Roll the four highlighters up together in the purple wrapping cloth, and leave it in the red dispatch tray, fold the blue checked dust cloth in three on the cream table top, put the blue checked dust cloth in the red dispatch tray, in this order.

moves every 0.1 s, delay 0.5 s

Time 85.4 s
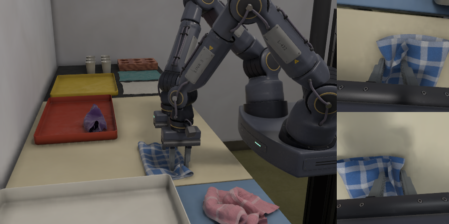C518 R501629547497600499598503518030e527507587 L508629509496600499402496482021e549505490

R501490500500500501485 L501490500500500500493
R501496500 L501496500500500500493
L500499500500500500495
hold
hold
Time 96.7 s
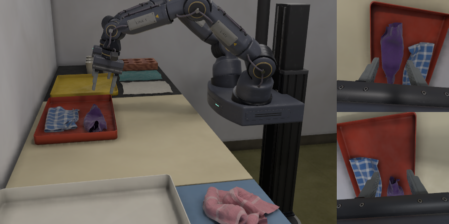C518 R425592658476597496595524519056e502512702 L437592598475597495405475481056e526511589

hold
hold
hold
hold
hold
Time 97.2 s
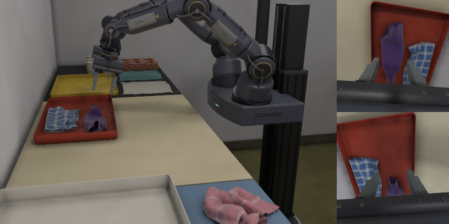C518 R425592658476597496595524519056e502512702 L437592598476597495405475481056e525511589

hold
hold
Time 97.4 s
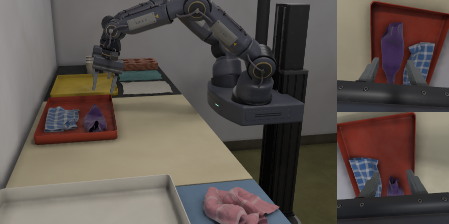C518 R425592658476597496595524519056e502512702 L437592598476597495405475481056e525511589

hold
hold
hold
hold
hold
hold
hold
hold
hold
L501499500
done
